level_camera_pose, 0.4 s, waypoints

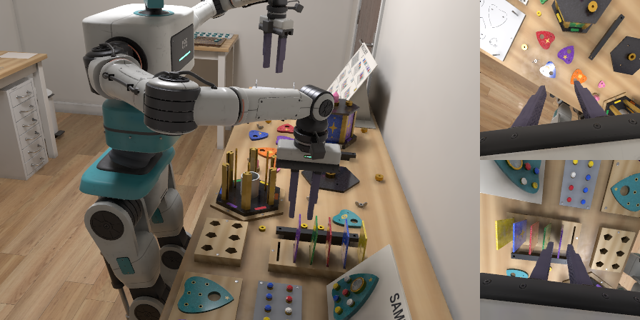R 157 542 803, 0 100 0, -99 0 14, 29. L 128 396 1481, -1 100 0, 56 0 -83, 61. Base. Camera 683, 2 46 89, 100 -4 0
R539636451500600500401500514029 L532599620499600500556500417061 B500500500

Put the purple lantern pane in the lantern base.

R538648450500600500401500514019
